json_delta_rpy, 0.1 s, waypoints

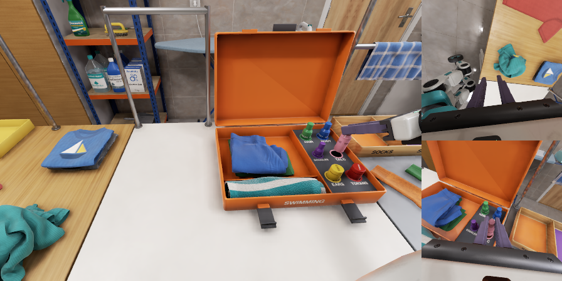R 394 -590 935, 77 -3 -64, -4 -100 0, 17. L 353 355 1022, 14 -26 -96, 99 2 14, 31. Base. Head -24 40. Camera 148 -35 1271, 70 -31 -64, -41 -91 0

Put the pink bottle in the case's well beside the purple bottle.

{"right": {"position": {"x": -0.1, "y": -0.1, "z": -4.3}, "grip": 0.11}}
